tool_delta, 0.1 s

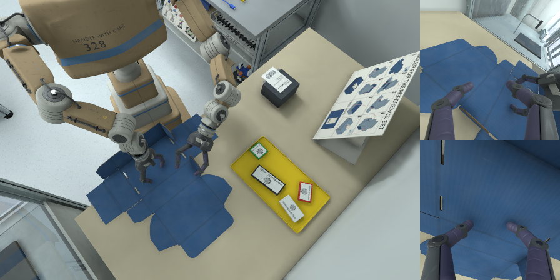R -230 1038 270, 15 97 -19, 51 9 86, 60, tips 0 -39 146, 0 38 146. L -94 945 261, -45 53 -72, -88 -41 25, 60, tips 0 38 146, 0 -38 146. Base. Camera 1860, -1 93 37, 100 1 0

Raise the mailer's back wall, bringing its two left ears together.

R506500508502501499510t500500500i500510502 L487473523504503470501t500500500i500500500
